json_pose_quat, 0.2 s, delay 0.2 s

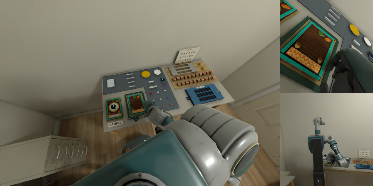R 281 -176 22, -2 1 -100, 97 -26 -2, 17, tips 17 25 106, 17 69 108, 6 44 74, -10 40 66, -22 39 59. Base. Head -28 60. Camera 108 -33 667, 44 -23 -87, -46 -89 0
{"arm": {"position": [0.281, -0.176, 0.022], "rotation": [0.008, -0.793, -0.610, 0.005], "gripper": 0.017, "thumb": [0.017, 0.025, 0.106], "index": [0.017, 0.069, 0.108], "middle": [0.006, 0.044, 0.074], "ring": [-0.010, 0.040, 0.066], "little": [-0.022, 0.039, 0.059]}, "base": [0.000, 0.000, 0.000], "head": [-0.482, 1.055]}

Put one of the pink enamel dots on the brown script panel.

{"arm": {"position": [0.269, -0.245, 0.017], "rotation": [-0.020, -0.792, -0.610, -0.016], "middle": [0.007, 0.044, 0.074], "little": [-0.021, 0.039, 0.059]}}
